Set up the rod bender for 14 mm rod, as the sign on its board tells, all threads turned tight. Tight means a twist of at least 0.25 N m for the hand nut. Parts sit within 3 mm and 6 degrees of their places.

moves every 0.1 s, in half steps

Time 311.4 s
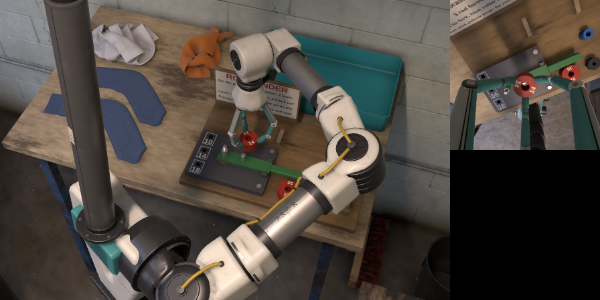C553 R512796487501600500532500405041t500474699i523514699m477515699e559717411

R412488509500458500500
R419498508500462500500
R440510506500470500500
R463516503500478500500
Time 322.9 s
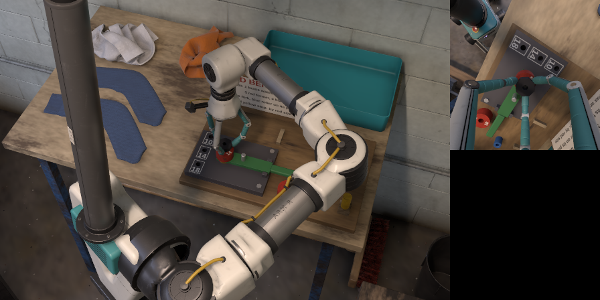C553 R499806489500600500532500595033t500477698i520512699m480512699e555730420

R497498499498500501500
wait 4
R497500499
hold
hold
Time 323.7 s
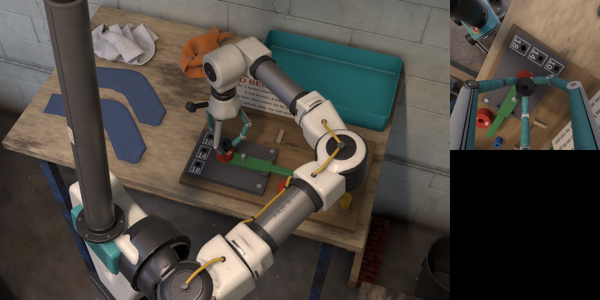C553 R499806489500600500532500595033t500477698i520512699m480512699e555730420

R497500499500520500500
R497500499500558500500
R497500499500592500500
R497500499500610500500
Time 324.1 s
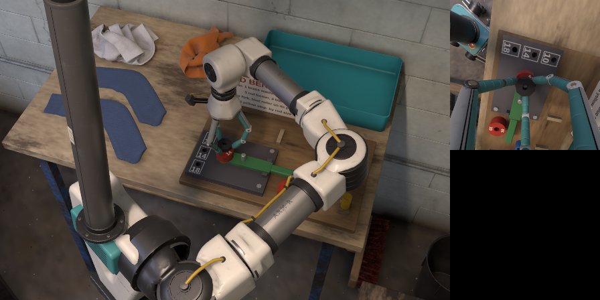C553 R499806488500600500564500577033t500477698i520512699m481513699e555730420

R497502499500614500500
R497500499500614500500
R497500499500614500500i468484487m531482487
R497500499498614501500
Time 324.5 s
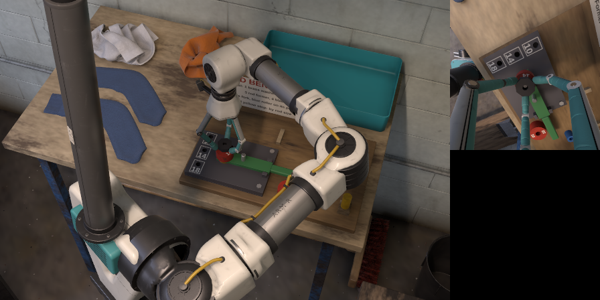C553 R499806489500600500599500517033t500477698i520512699m481512699e555728420

R497500499498616501500
R497500499499616498500
R497500499499614498500
R496500497500614500500
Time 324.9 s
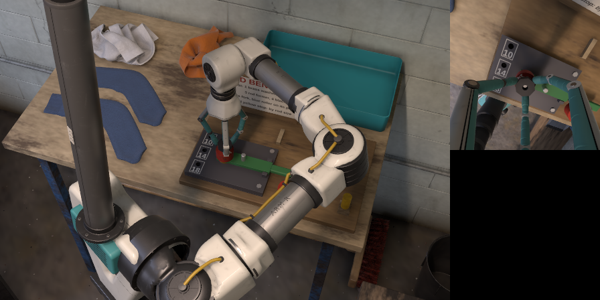C553 R499806489500600500586500449033t500477698i520512699m481512699e554726420

R497500499500614500500
R496500497500616500500i467485487m530482487
R497500499500616500500
R496500497500614500500
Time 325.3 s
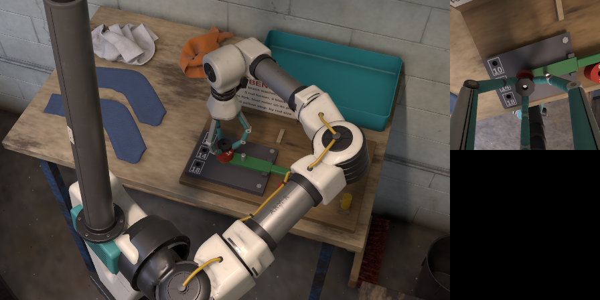C553 R499806489500600500532500405033t500477698i520512699m480511699e554723419

R496498497500614500500
R496500497500614500500
R497500499500616500500
R497500499500616500500
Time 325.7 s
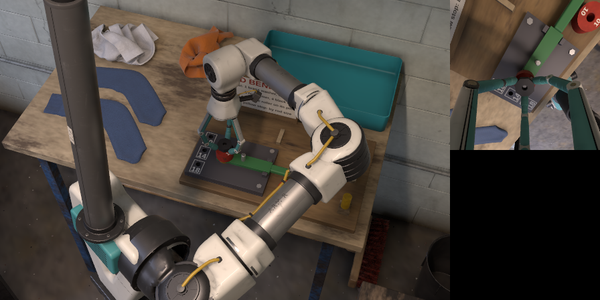C553 R499806488500600500462500407033t500477698i519512699m480511699e553720419

R496498500498614501500
R496498500500614500500i469485487m532484487
R497500499500614500500
R496500497499616498500
